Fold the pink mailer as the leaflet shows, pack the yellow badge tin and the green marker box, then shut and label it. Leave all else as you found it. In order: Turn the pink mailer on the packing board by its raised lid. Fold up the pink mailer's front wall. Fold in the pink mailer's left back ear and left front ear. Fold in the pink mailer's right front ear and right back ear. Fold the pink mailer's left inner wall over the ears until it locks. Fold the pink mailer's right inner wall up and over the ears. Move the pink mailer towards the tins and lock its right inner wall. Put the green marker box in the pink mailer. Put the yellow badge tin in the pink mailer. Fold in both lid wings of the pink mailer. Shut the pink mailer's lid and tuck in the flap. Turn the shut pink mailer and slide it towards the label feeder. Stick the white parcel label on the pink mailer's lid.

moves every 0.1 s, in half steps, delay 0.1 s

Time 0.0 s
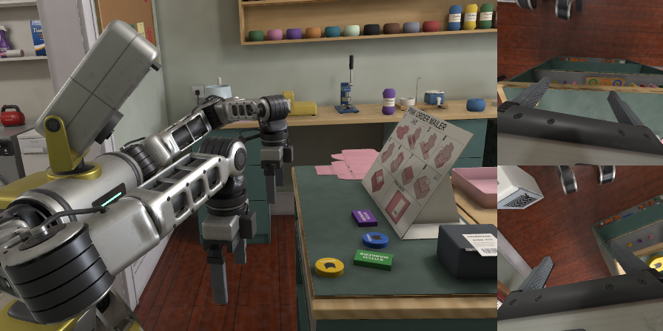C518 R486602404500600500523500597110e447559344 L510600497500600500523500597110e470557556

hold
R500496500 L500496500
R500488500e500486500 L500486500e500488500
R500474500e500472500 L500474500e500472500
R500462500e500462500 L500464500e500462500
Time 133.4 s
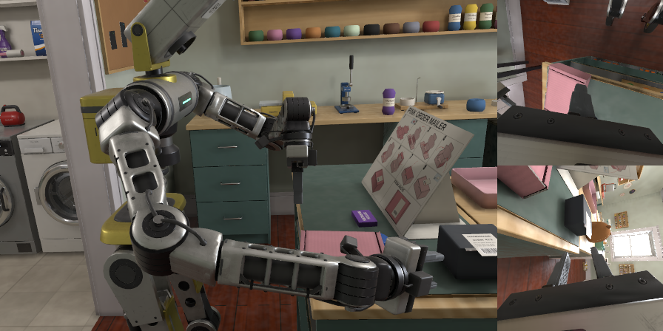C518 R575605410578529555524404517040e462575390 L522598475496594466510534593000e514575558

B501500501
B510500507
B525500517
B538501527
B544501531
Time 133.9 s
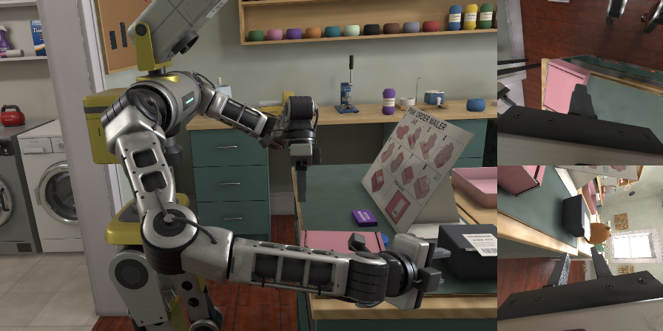C518 R581604413577529557523404518040e470575391 L527598476498594466508534594000e517575560

R502500504 L502500502 B539501528
B526501518
R496498498
hold
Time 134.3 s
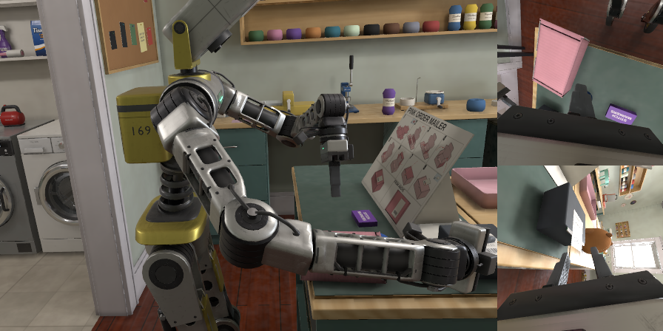C518 R606605425572530563522404519040e496575393 L547598483500594466500534594000e529575566

hold
hold
hold
hold
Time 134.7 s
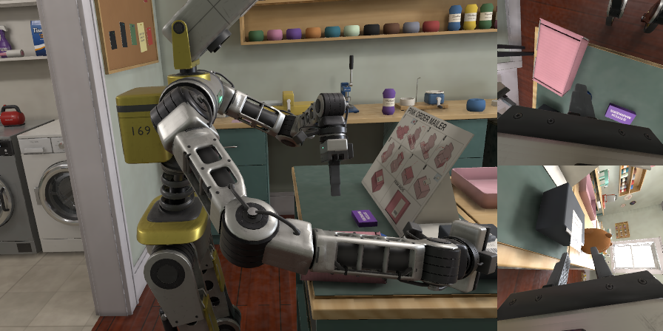C518 R605605424572529563522404519040e495575393 L546598483500594466501534594000e529575566

hold
hold
R512516508512498488489
R522528514522498476482
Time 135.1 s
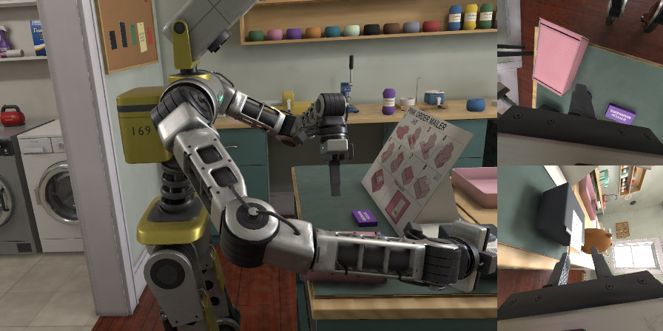C518 R605605424572529563522404519040e495575393 L546598483500594466501534594000e529575566

R528528524516498482500
R532514530
R526504526
R516504516
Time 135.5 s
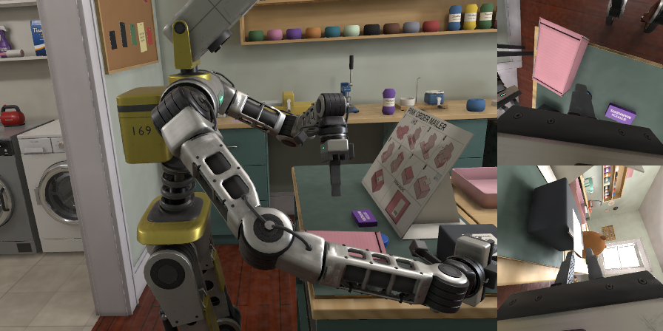C518 R611610429573514566510401509022e502583405 L546598483500594466500534594000e529575566

hold
R502500502500500500478
hold
hold
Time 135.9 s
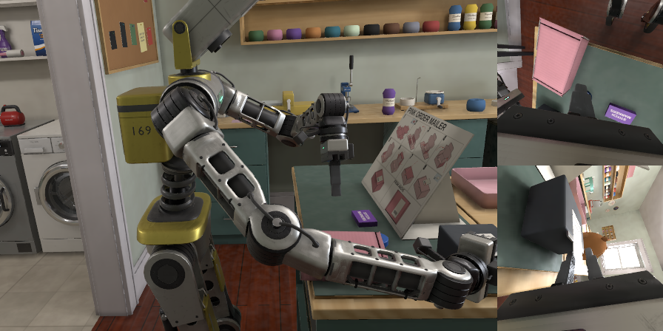C518 R613610431573514566510401509008e505583407 L546598483500594466501534594000e529575566

hold
hold
hold
hold
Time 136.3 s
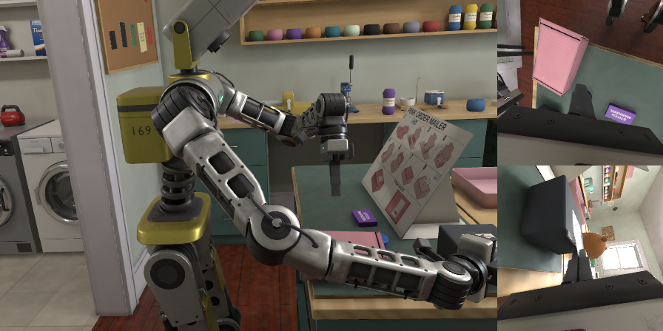C518 R613610431574513566509401510001e505583407 L546598483500594466501534594000e529575566

hold
R478470492500504502500
R456440488502508500500
R430448498502514498500e400508443
R414476519504520494500
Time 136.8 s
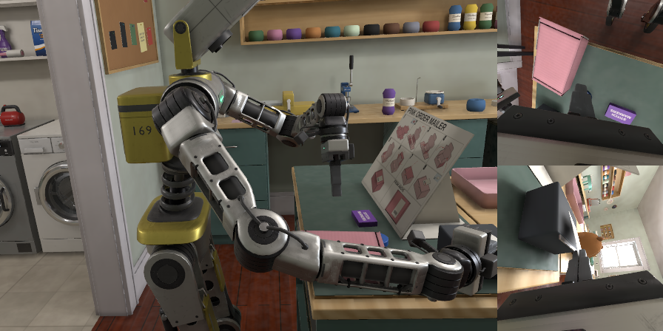C518 R609604430576513564509401509000e497583400 L546598483500594466500534594000e529575566

R404492527504516492500
R388498533504480498500e414506481
R374502539504444506500e446490482
R372506539504444506500e446494490
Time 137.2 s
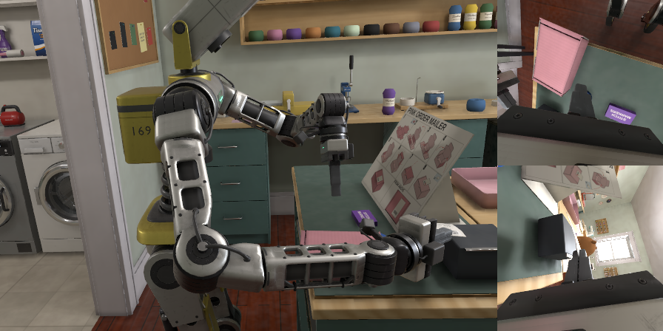C518 R587601435578509562507400506000e474586393 L546598483500594466501534594000e529576566

R378508539502466502500
R396510537502498498500
R414506533502524494500e384518529
R426506526502534494500e378526551 L504504480496500500500
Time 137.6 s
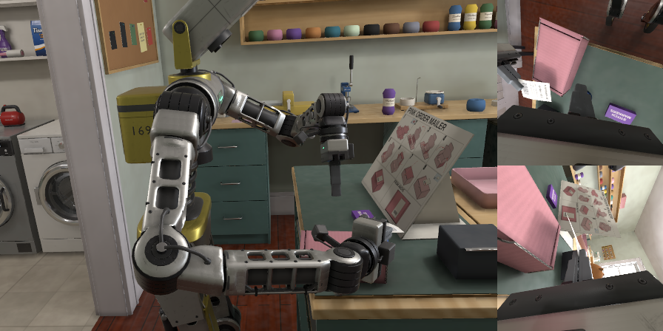C518 R562602444561510579508400506000e458584391 L546598483500594466501534594000e529575566

R432506522502534494500e388518557 L514516428484500500500
R446506518502528494500e412510553 L515524404478500500500
R472502508502516496500e452506532 L510516438484500500500
R492500504e486502512 L504506478
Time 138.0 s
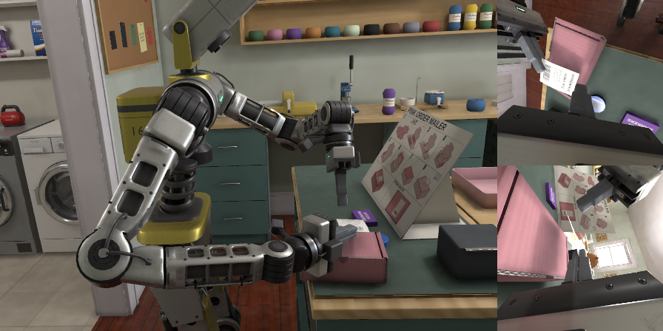C518 R547603449579506561504400503000e434588402 L548601471499590457500543590000e528577559

Re498500502
L500500498
hold
hold
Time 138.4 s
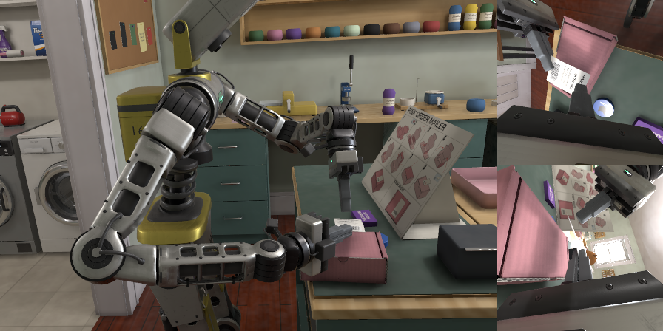C518 R546603449580505559504400503000e432588404 L549602468500589455500545589000e527578557

R504510498502502498500 L502512484
R508520492504506496500 L506526468
R512524490504508496500 L506532462
R510522492502506496500 L504530466
